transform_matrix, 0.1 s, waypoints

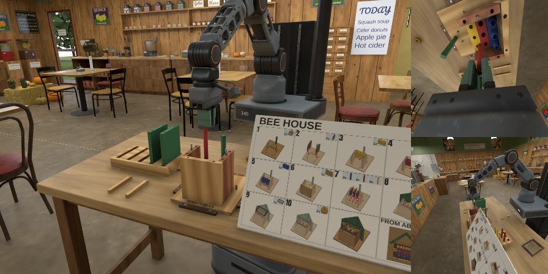R 585 64 237, -1 0 -100, 99 13 -1, 12. Base. Camera 1210 562 468, -74 -59 -33, -62 78 -3
matrix: -0.127 0.992 -0.007 0.585 0.992 0.127 0.004 0.064 0.005 -0.006 -1.000 0.237; gripper: 0.012
base: 0.000 0.000 0.000

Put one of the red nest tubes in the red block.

matrix: -0.237 0.971 -0.002 0.603 0.971 0.237 0.000 0.054 0.001 -0.002 -1.000 0.215; gripper: 0.010
